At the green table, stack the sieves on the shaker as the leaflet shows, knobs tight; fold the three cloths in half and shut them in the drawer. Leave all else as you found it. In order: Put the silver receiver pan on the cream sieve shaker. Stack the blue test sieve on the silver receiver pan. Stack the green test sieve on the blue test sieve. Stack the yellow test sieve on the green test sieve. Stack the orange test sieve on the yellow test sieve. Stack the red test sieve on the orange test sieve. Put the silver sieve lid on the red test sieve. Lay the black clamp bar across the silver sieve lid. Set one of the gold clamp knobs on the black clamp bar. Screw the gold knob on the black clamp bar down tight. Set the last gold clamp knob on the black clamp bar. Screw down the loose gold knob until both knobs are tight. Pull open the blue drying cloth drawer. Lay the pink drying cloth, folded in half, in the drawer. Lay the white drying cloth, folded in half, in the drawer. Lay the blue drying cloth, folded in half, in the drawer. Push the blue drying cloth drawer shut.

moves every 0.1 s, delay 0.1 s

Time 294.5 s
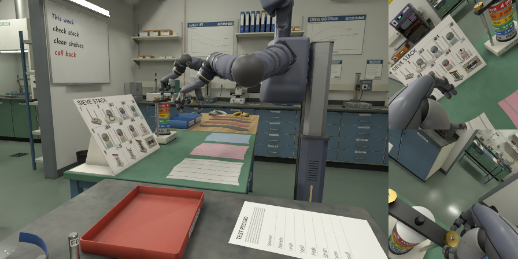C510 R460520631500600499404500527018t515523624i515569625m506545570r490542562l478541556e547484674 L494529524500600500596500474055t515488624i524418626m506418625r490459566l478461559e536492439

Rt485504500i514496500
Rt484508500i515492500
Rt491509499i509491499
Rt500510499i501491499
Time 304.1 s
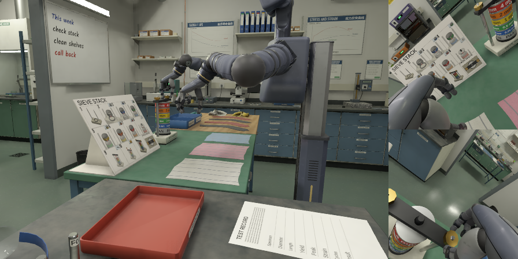C510 R460520631500600499404500527017t514524624i515568626m506545570r490542562l478541556e548484674 L494529524500600500596500474055t515488624i524418626m506418625r490459566l478461559e536492439

Rt492499500i509500500
Rt485504500i514496500
Rt484508500i515492500
Rt490509500i509492500
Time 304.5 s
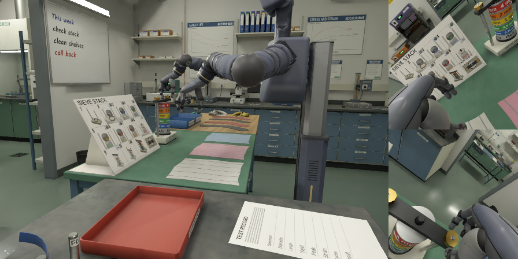C510 R460520631500600499404500527019t506523624i524569626m506545570r490542562l478541556e547484674 L495529524500600500596500474055t515488624i524418626m506418625r490459566l478461559e536492439

Rt500510500i501491499
Rt508512499i495489497
Rt510512499i493489497
Rt510507499i495493498
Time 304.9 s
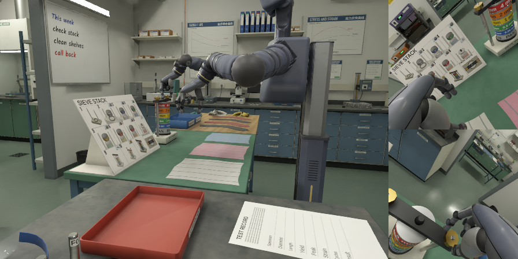C510 R460520631500600499404500527005t498532624i531559625m506545570r490542562l478541556e547484674 L495529524500600500596500474055t515488624i524418626m506418625r490459566l478461559e536492439

Rt510507499i495494498
Rt511506499i494494497
Rt512507498i494494497
R500500500t512508498i493494497
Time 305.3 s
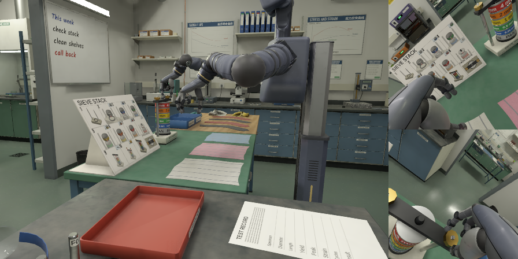C510 R460520631500600499404500527008t501530624i528560625m506545570r490542562l478541556e548484674 L495529524500600500596500474055t515488624i524418626m506418625r490459566l478461559e536492439

Rt513509497i493493497
Rt512510497i493492497
Rt511512497i495491497
Ri496490497
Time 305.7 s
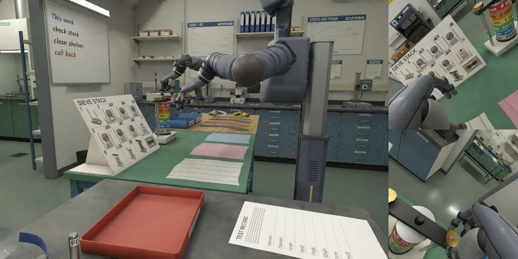C510 R460520631500600499404500527014t510526624i520565625m506545570r490542562l478541556e548484674 L494529524500600500596500474055t515488624i524418626m506418625r490459566l478461559e536492439

Rt502499500i497502500
Rt501496499i499505500
Rt499496499i501505500
Rt493498500i506502500
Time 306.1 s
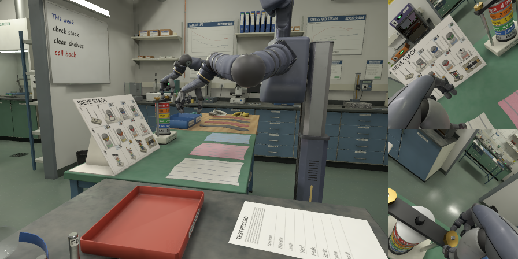C510 R460520631500600499404500527018t515524624i515568625m506545570r490542562l478541556e547484674 L494529524500600500596500474055t515488624i524418626m506418625r490459566l478461559e536492439

Rt487502500i512498500
Rt483507500i515493500
Rt488509500i512491500
Rt496510500i504491499
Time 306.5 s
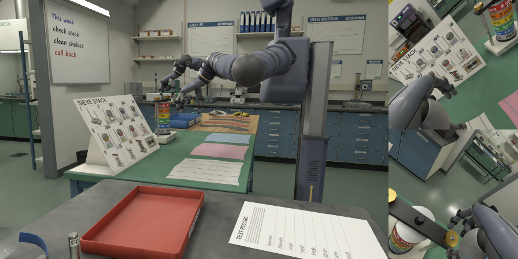C510 R460520631500600499404500527017t502524624i527568625m506545570r490542562l478541556e547484674 L495529524500600500596500474055t515488624i524418626m506418625r490459566l478461559e536492439

Rt505511500i497490498
Rt509512499i493489497
Rt510508500
Rt510507499i495494498
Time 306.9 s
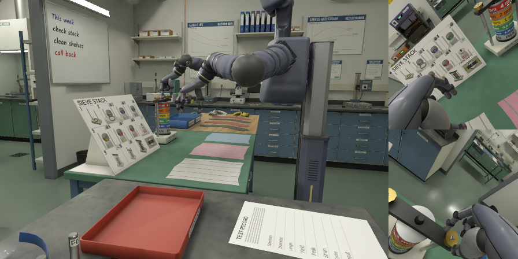C510 R460520631500600499404500527004t498532624i530559625m506545570r490542562l478541556e548484674 L495529524500600500596500474055t515488624i524418626m506418625r490459566l478461559e536492439

Rt511506499i495494498
Rt512507499i494494498
Rt512507498i493494497
Rt513508498i493494497
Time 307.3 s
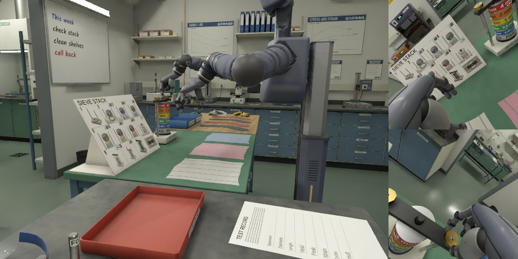C510 R460520631500600499404500527008t502529624i527561625m506545570r490542562l478541556e548484674 L495529524500600500596500474055t515488624i524418626m506418625r490459566l478461559e536492439

Rt512510497i493493497
Rt511511497i494491497
Rt510512497i496490497
Rt504500500i496501500
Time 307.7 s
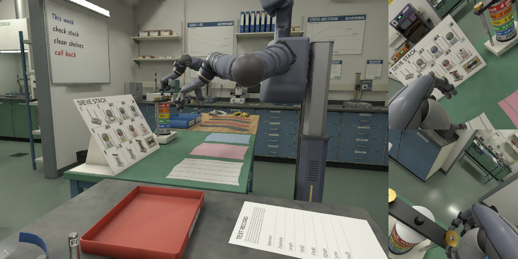C510 R460520631500600499404500527014t510526624i518566625m506545570r490542562l478541556e548484674 L494529524500600500596500474055t515488624i524418626m506418625r490459566l478461559e536492439

Rt502497500i498504500
Rt501496499i499505500
Rt497497500i504503500
Rt490500500i510500500
